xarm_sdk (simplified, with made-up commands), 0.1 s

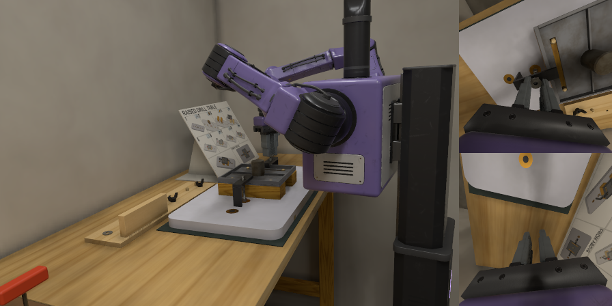R 460 -381 145, 0 1 -100, 85 52 0, 18. L 371 -159 114, 0 0 -100, 37 93 0, 21. Base. Camera -186 945 363, 54 -82 -20, -84 -54 -6
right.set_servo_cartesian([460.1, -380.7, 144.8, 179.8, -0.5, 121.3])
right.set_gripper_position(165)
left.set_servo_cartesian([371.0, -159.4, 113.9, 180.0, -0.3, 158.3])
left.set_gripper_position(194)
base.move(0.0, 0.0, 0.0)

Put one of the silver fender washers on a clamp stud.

right.set_servo_cartesian([460.4, -380.4, 144.8, 179.8, -0.5, 121.3])
left.set_servo_cartesian([371.2, -159.7, 103.7, 180.0, -0.3, 158.3])
left.set_gripper_position(0)
